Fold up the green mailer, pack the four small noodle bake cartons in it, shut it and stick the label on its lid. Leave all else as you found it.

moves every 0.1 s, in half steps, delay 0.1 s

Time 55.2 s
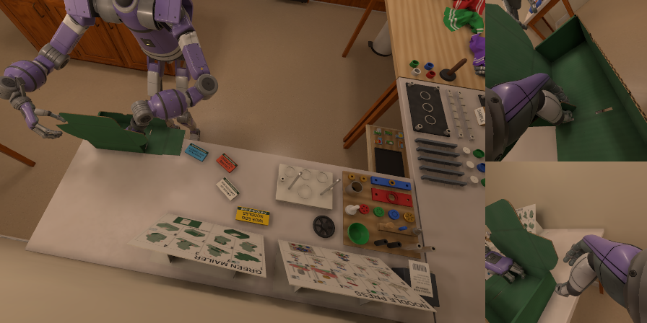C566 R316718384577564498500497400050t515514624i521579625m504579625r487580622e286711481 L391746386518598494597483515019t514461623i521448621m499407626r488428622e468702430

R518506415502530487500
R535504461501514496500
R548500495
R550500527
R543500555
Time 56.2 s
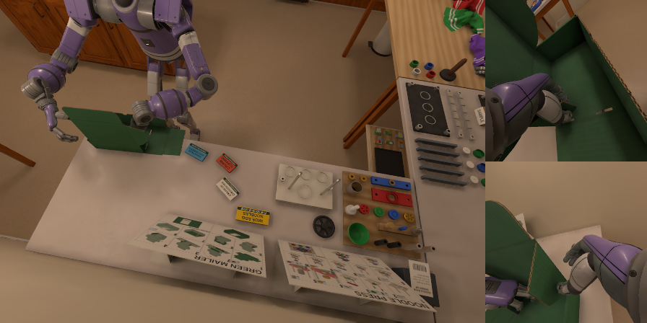C566 R338718382580557484480500402047t513517624i521579625m504579625r487580622e293719483 L391746386518598494597484515019t514461623i521447621m499407626r488428622e468702430

R535500489500500500500t504495500
hold
hold
Rt503500500
Rt501503500i500497500m500497500r500497500
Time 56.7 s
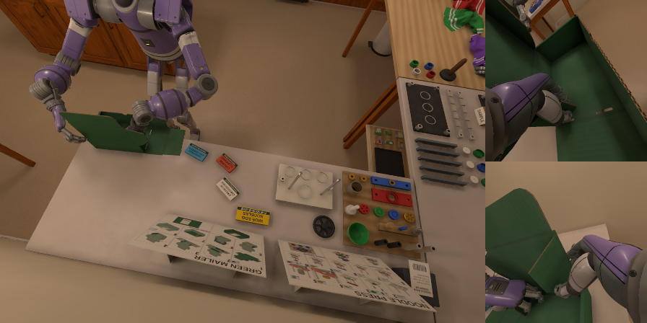C566 R344717381580557484480500402053t516511624i521579625m504579625r487580622e296721480 L391746386518598494597483515019t514461623i521447621m499407626r488428622e468702430

R505502495t500509500i500492500m500492500r500492500
R511504494t499512500i500488500m500488500r500488500
R513504493t500512500i500488500m500488500r500488500
R513504493t499498500i500488500m500488500r500488500
R511502492t500503499i500499499m500501499r500498500
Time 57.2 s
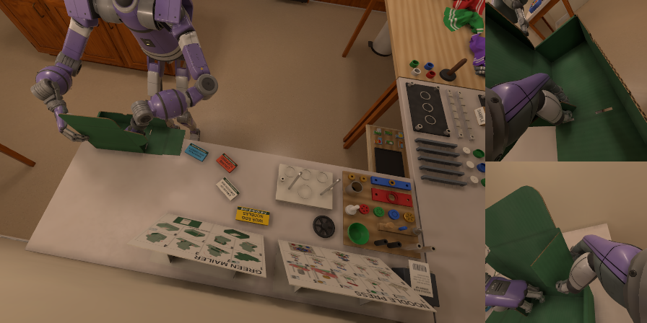C566 R346718380580557484480500402032t515520625i521567626m504567626r487567622e297721479 L391746386518598494597483515019t514461623i521448621m499407626r488428622e468702430

R513502493t501508498i500500499m500503499r500498499
R513502491t502516498i500498499m500500499r500499500
R510502490t501511498i500495499r500498499
R508502488t501508499i500494499m500496500
R508502488t501508499i500494499m500496500r500498499
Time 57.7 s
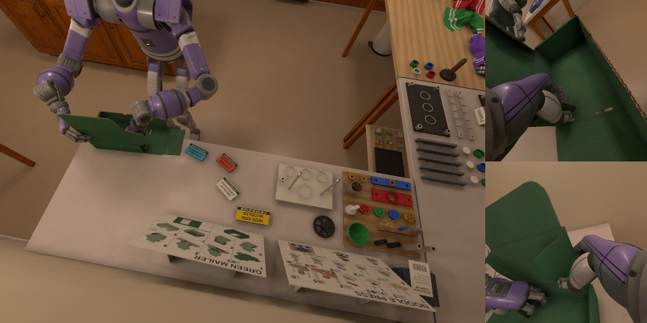C566 R349718379580557484480500402021t515528623i521563625m504565624r487564621e299722478 L391746386518598494597483515019t514461623i521448621m499407626r488428622e468702430

Rt501508499i500495499
Rt501506499m500497499r501500500
R501502496t501505499i499496499m500497499
Ri499495499m500497500
hold
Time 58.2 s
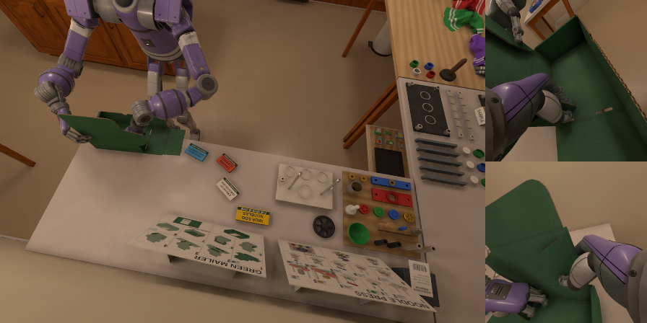C566 R350718378580557484480500402013t515532623i521559624m504560624r488563621e299722477 L391746386518598494597483515019t514461623i521448621m499407626r488428622e468702430

Rt501505499
Rt500506499m500498500
Ri500496500
Rt500507498i500495499m500498499
Rt501508498i500494499m500497499
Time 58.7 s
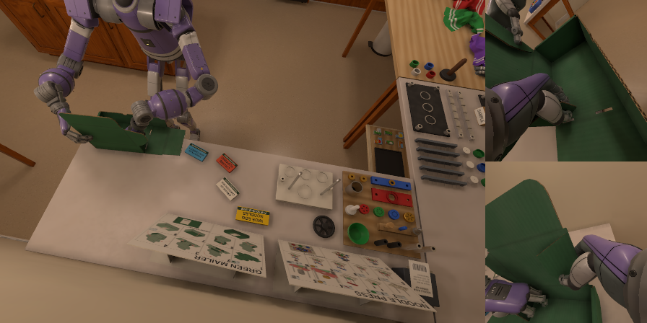C566 R350718378580557484480500402009t515533623i520557624m504558625r488563621e300722476 L391746386518598494597483515019t514461623i521448621m499407626r488428622e468702430

Rt501510497i500494498
hold
Rt501509497i500493498m500496499
R496502501t500506498i500495498m500497499
R474502515t500502500i500498500m500499500
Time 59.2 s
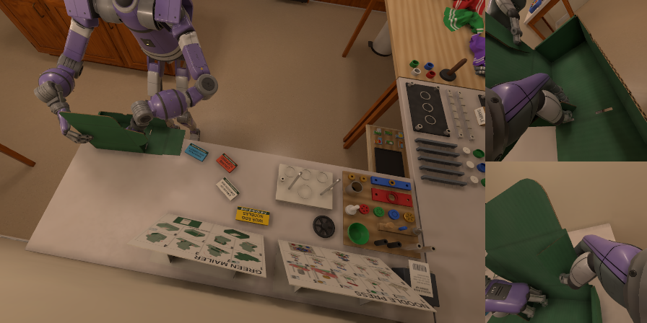C566 R350718378580557484480500402005t515536623i521555624m504556624r488563621e300722476 L391746386518598494597483515019t514461623i521447621m499407626r488428622e468702430

R448500526t500499500i500501500m500501500
R428500516t500498500i500502500m500501500r500502500
R415500502t500498500i500501499m500500499r500503500
R399500505t500498500i499501500m500501499r500503500
R390496519t500493501i500507500m500508500r500506500
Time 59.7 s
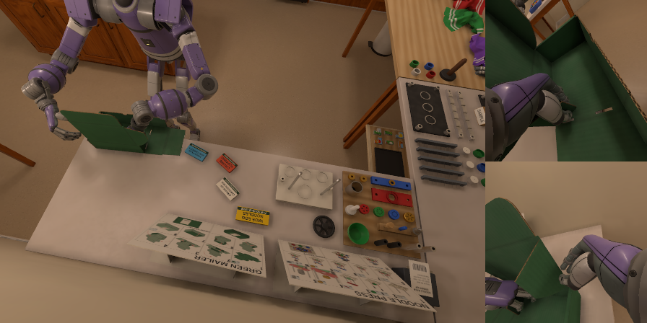C566 R334718382580557484480500402009t515534623i521558625m504559625r488565621e293719482 L391746386517598494598484515019t514461623i521447621m499407626r488428622e468702430

R424498539501496506500t500487501i500514500m500513500r500511501
R467498559503490514500t500482501i500519500m500517500r500514501
R506498595503476528500t500480501i500520501m500518501r500515501
R527496619502464542500t500480500i500519500m500519500r500517500
R536496621502454553500t500480500i500518500m500518500r499520500
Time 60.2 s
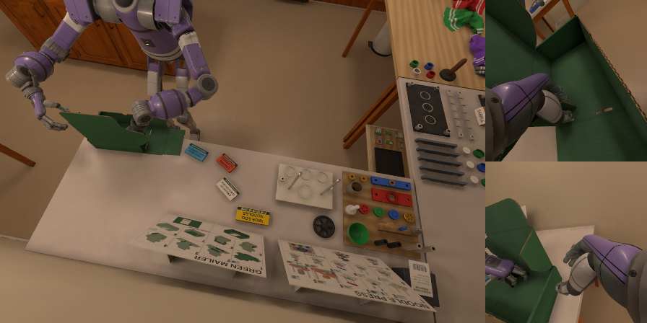C566 R322717399573568493491499400053t515513625i521581626m504580625r488583622e283714494 L391746386518598494597484515019t514461623i521447621m499407626r488428622e468702430

R543498604499450557500t500481499i500517500m500518500r499520499
R552502559493452556500t500484499i500514500m500517500
R565504522486452556500r500507499
R586508500480452557500i500505499
R600510493478456553500
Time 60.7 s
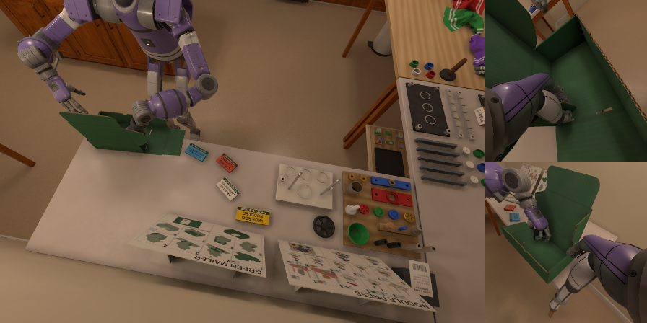C566 R334718418529595509534498406096t515488623i521603625m504606625r487606621e276704496 L391746386518598494597483515019t514461623i521447621m499407626r488428622e468702430

R604514488479464541500
R589518477487476525500
R567528436494488513500
R546536399
R527556409
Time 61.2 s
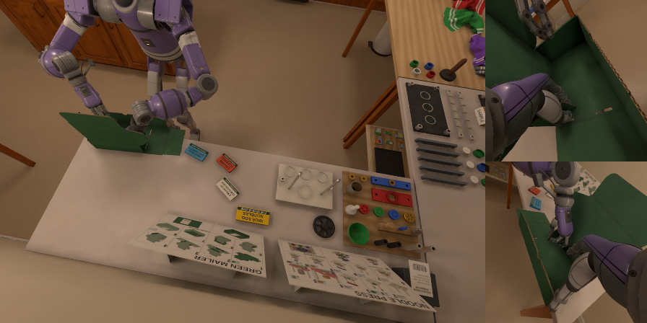C566 R355723409500600500555500417096t515488623i521605624m504606625r487606621e289709473 L391746386518598494597483515019t514461623i521447621m499407626r488428622e468702430

R514576444
R503594473
R500598488
R499586496
R500562498
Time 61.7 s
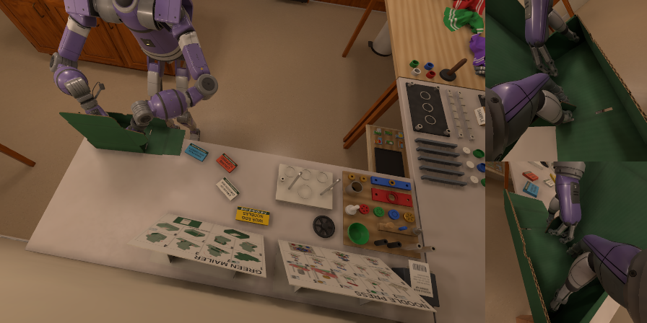C566 R358742398500600500555500417096t515488623i521605624m504606625r487606621e297716471 L391746386518598494597483515019t514461623i521447621m499407626r488428622e468702430

R498540498
R498530500500500500500
R498530500
Rt501501501
Rm500503502
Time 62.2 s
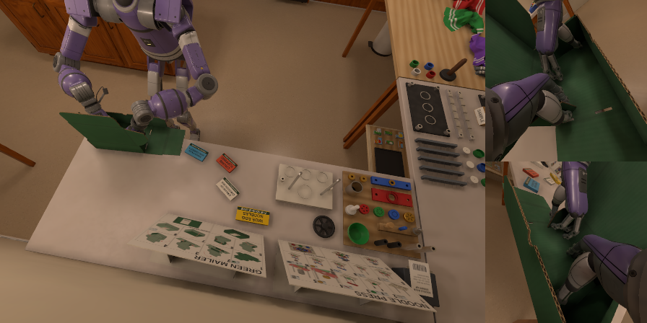C566 R358749398501600496555496417096t514486622i521605624m504604624r487606621e297719475 L391746386518598493597483515019t514461623i521447621m499406626r488428622e468702430

hold
Rt501503501m500504502 Lt503488495i499509495m502495499
Rt501504501 L511524502t501496499i500503499m501498500
Rm499505501 L511514502t500501500i500499500m500500501
L506502501507498493500t500502500m500501502r500498500
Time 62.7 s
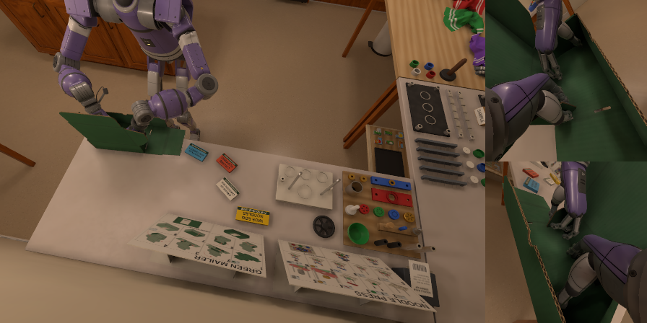C566 R358749398502600496555496417096t515485622i521605624m504604625r487606621e297719475 L392746387519598494597482516021t514461623i521447621m499403624r488428622e468702430

Rt501505502m499506501 L508490500504498499500t501502500i500498500m500501502r500497500
Rt501506502 L514472499502496520500t501502500i500498500m501500501r500496500e538492515
Rm499507501 L518458499498492543500t500507500i501491502m501495500r500494500
Rt501507502 L524458499496490562500t500520501i500478504m503491500r500490500
Rm499508500 L529462501493490571500t501527501i500473504m504492499r500487500
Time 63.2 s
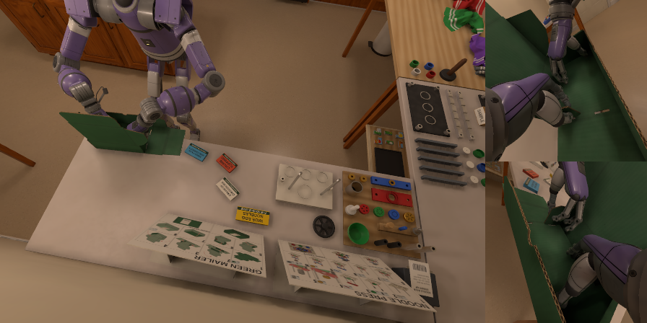C566 R358748398502600496555496417096t515486622i521605624m504604626r487606621e297719475 L394739388499600495598502520032t514467624i521440622m499400626r487423622e475701434

L535470503489488571500i500479502r500492500
L542478506487486570500t501513500i500489500m502498499
Rt501507503m499508500 L554492516487484560500i500495500
Rm498509500 L568506527486482552500m501500500e547526615
Rt501508502m498509499 L574514545486484541500m501501500
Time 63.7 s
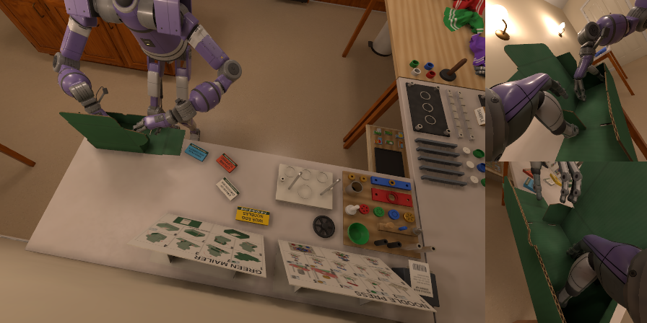C566 R358748398502600496555496417096t515487623i521605624m504605626r487606621e297719475 L403732391445581481577558526074t515493625i521414625m503394625r487413622e494707457

L573518559488486531500m501502500
L560520576492490522500m500503500
Rt501509503 L530518584m500504500
Rm500501501 L489514569m500505500e507498566
Rt502510503m500498501 L448510537500500500500m500505500e500500510
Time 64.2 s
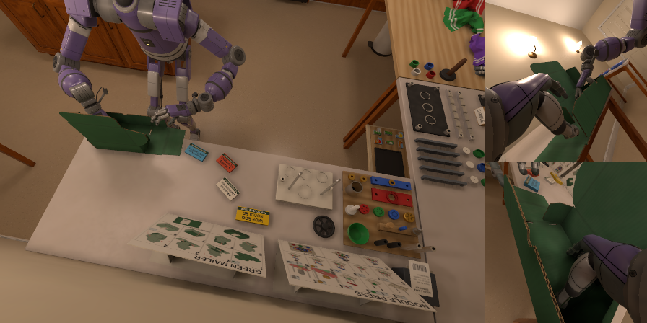C566 R358749398501600497555497417096t515486622i521605624m503613624r487606621e298718474 L416735409432567470561574527073t515493625i521413625m504397625r487413622e499713489

Rm500496502 L437506500502502498500m500504500
Ri500501500m500495502 L457502470501506496500m500504500
Rt502510503m500493502 L472504448503516495500m500504500
Rm501492502 L469504435505528493500m500505500
Rt502511503i500501500m501491502 L453502438504536489500m500505500
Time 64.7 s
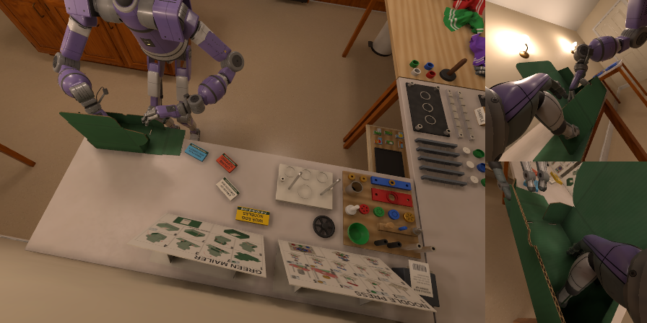C566 R358749398501600497555497417096t515486622i521606624m503613624r487606621e298718474 L405736407432569474564573524070t516494625i521413625m504404625r487413622e497714481

Rm501490502 L438502453502540489500m500505500
Rt501512503m501489502 L428502477500538490500t498499500m500504500
Rt501513504m501487503 L427502502500534490500t497499500m500504500
Rt501514504m501486503 L431500524500530490500m500504500e461498446
Rt501515504m501485503 L441502540500526490500t498498499
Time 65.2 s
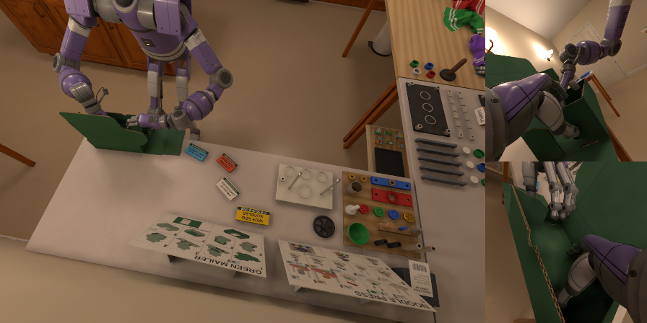C566 R358749397501600497555497417096t515485622i521605624m504612624r487606621e298718474 L389736400434575498575566502067t515494625i521413625m504411625r487413622e483717456

Rt501516504m501484503 L459502539500518492500m500501500
Rm501483504 L479502520
Rt501517505m501482504 L495500505t501498500
Rm501482503 Lt502498501
Rt501518504i500501500m501482503 L500500498500500500500
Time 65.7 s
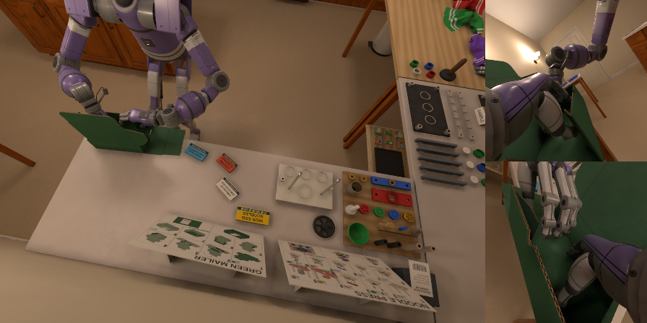C566 R358749397501600497555497417096t516486622i521605624m504610624r487606621e298718474 L381737407439579506579561492065t513494624i521413625m504413625r487413622e479716451

Rm501482503 L505494495500498502500t502494501i500503500m500503500r500503500
Rt500518504 L527456483502488508500t502490500i500508500m500508500r500508500
Rm501483503 L556422473501478516500t501489500i500512500m500512500r500512500
L573426476499474518500t501489500i500512500m500512500r500512500
L577458487499474516500t500490500i500507500m500510500r500507500e560480560
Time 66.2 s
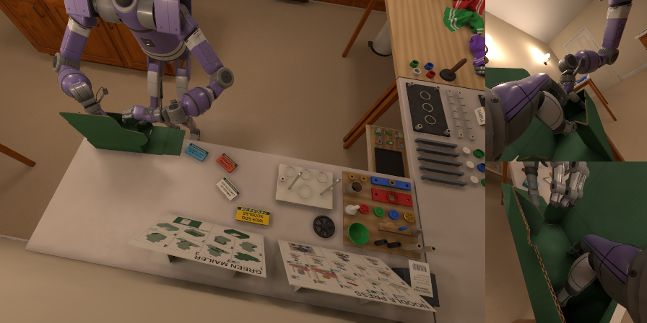C566 R358748397501600496555496417096t516487623i521606624m503605625r487606621e297719474 L388726403433574500574567500046t515484625i521423625m504423625r487422622e485714454

Rm502486503 L585496506501472514500t501493499i500504499m500502499r500505500e563482582
Rt499517504 L590524525500472512500t501492498i500505499m500502499r500504500
Rt499516504m502487503 L594546543500474510500t500501500i500502500m500502500r500502500
L596560553498474509500t500494499i500503500m500502500r500501500
L590570554498476509500t501480494i499511497m500506498
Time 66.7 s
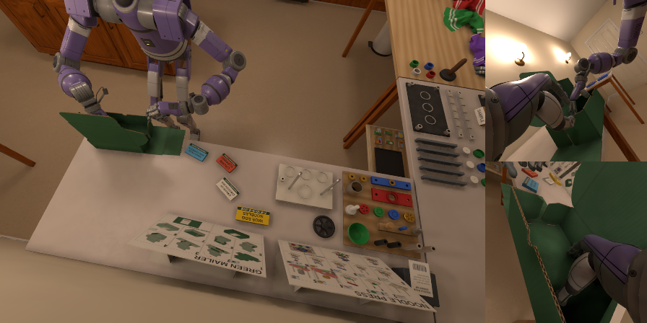C566 R358748397501600496555496417096t516488623i521606624m504605626r487606621e297719475 L411728409427566482564575516030t515475624i521431625m504430625r487430622e500710477

Rm502488502 L584576553498478509500t500499500i500501500m500501500
L576586546496480511500t499507502i500497501
Rm502489502 L566596536494482513500
L545604522494488513500e431560546
Rt499514503 L527606511498492509500
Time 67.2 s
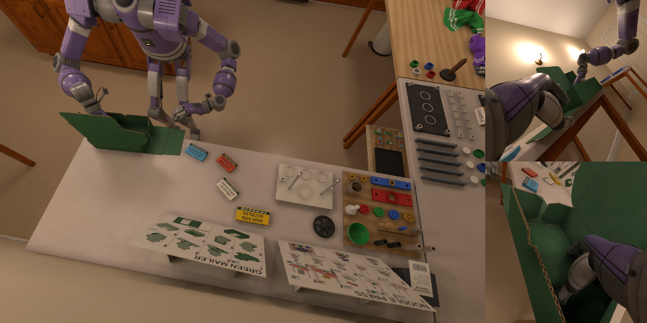C566 R358748397501600496555496416096t515488623i521606624m504605626r487606621e297719475 L431748420426557466552582524028t515474624i521431625m504431625r487430622e493718507

L509596496499496504500
Rm502490501 L500580480
L495550454
L494518436
Rm502491502 L494484446e506500458
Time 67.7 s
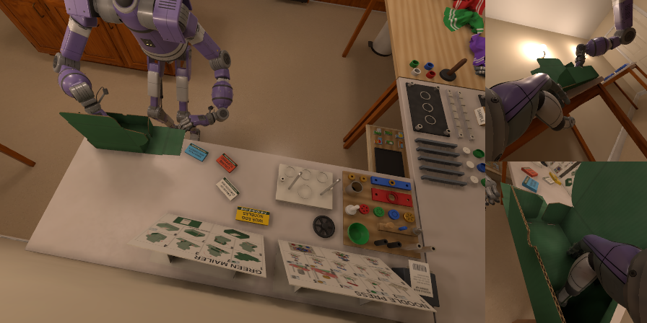C566 R358748397501600497555497416096t515487623i521606624m504605625r487606621e297719474 L433767415424554463549584523029t514475624i521431625m504431625r487430622e481730502

Rt498515503 L497456472e522484490
L500434488
Rt498514503 L501422484
Rt498513503m502491503 L499422465500502498500
Rt498512503 L496424446497504496500m500499501
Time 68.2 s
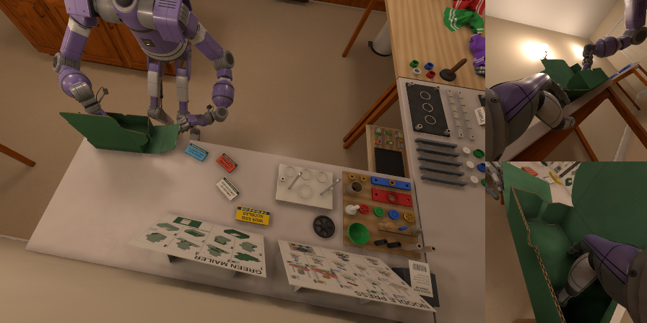C566 R358748397501600497555497416096t515488623i521606624m504605625r487606621e298719474 L432753408425555463549584524029t514475624i521431625m504432625r487430622e485727498

Rm503492503 L477428445486512492500m500498501e523482441
Rt498511502 L453430458475524488500
L438434465470532483500
Rt498510502 L430440465471536479500
Rm502493502 L428454465477536474500
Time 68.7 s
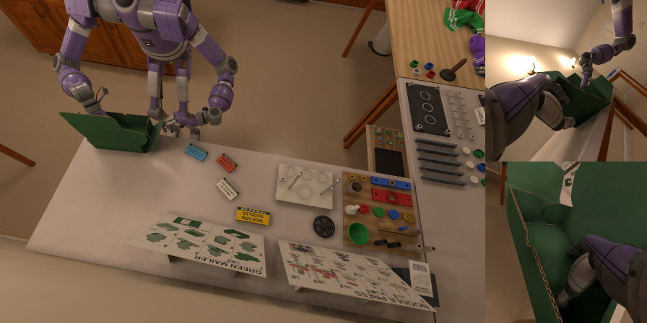C566 R358748397501600496554496416096t515487623i521606624m504605626r487606621e297719475 L422734397424557467560580498029t514475624i521431625m504431626r487430622e490722482

Rt498509502 L426464467480534471500
Rt498508501m502494502 L426474476484526469500
Rt497507501 L426482486489516465500m499499500
Rt497506501 L430496497495500452500
Rm502494502 L434510505501484441500
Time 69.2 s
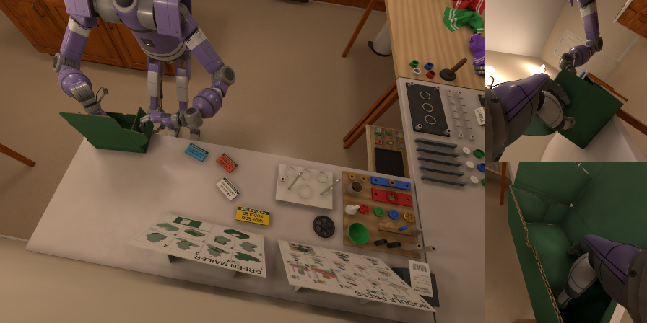C566 R358748397501600496555496416096t515487622i521606624m504605626r487606621e297719475 L405727392434571475575560473029t514475624i521431625m504431626r487430622e486716458

L449530508503476440500
Rm503495501 L464546505504478446500i501492503m501501500
L480556502508484458500i501491503
L491556498509490472500
Rm503495502 L499558496508494480500i500499500
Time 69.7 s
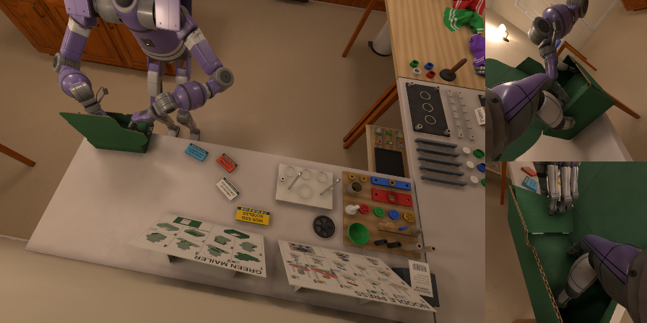C566 R358748397501600497554497416096t515488623i521606624m504606625r487606621e298719474 L395736393481594471598516488031t514475624i521428626m504431626r487430622e485708446

L501552496508496488500i500501499
L504536497505498493500i500502499
Rm502496502 Li500502499
L502506498i500502500
Li500502500m500501499
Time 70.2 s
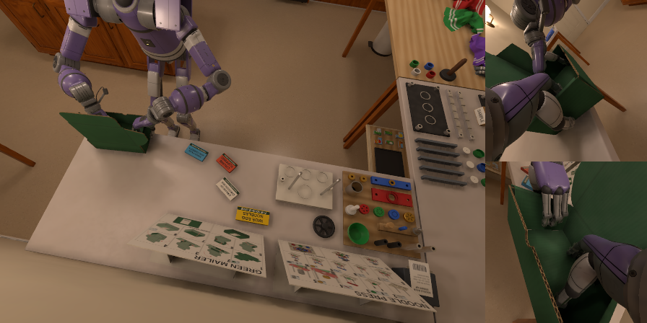C566 R358748397501600497554497416096t515488623i521606624m504606625r487606621e298719474 L395744393489596475599509491031t514475624i521428625m504430626r487430622e481710445

Li500503500m500502499
L501504496t501495500i500501500m500501500r500505500
L501506494498500498500m500500501
L502508491496500499500t500495500m500499500r500505500
L504508489496500499500t500496500r500500499
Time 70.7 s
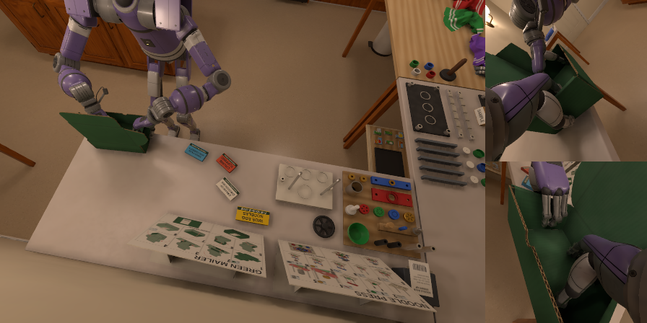C566 R358748397501600497554497416096t515488623i521606624m504606625r487606621e298719474 L396745393489596473599509490027t515471624i521429626m504430626r487433622e481710445

Rm502496502 L504508489498498498500t500495499i500505499m500503499r500502499
Lt502480493i499515496m500509498r500504499
Rm502496502 L503506493t504467484i499524492m500513496r500506499
Lt505462480i499526491m500514495r501507498
Rm502497502 L503504493500500500500
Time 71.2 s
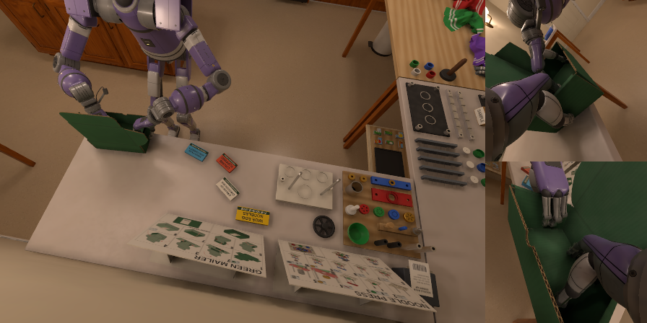C566 R358748398501600497554497416096t515488623i521606624m504606625r487606621e298719474 L396745392490595472599508490020t515467624i521432625m504432625r487434621e481710446

Rt498504500 L503502493501500504500r501506498
L503498493500502510500t504466482i499519493m501508498
L497494496501504514500t504467483i499514495m501506499r500502500
Rt497505501 L497490496500504512500i499514495
Rt498506501 L497490496500502512500t504468483i499516494m500507498r500502500
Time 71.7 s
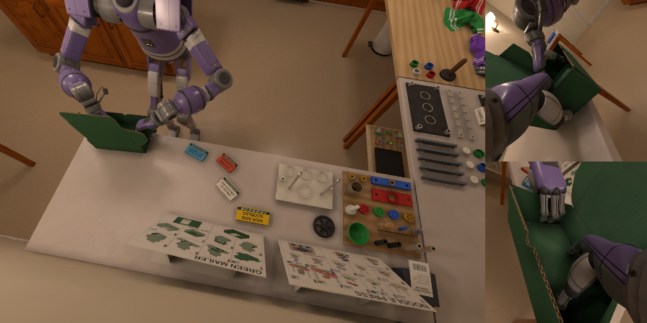C566 R358748397501600496554497416096t515487622i521606624m504605625r487606621e297719474 L398746392484595472598514489004t516460622i521442623m505440623r488439620e483710447

L495490495500502510500t504467482i499518493m500509497r500503499e507494503
Rm502499502 Li498519492r500504499
hold
Lr500504499
hold
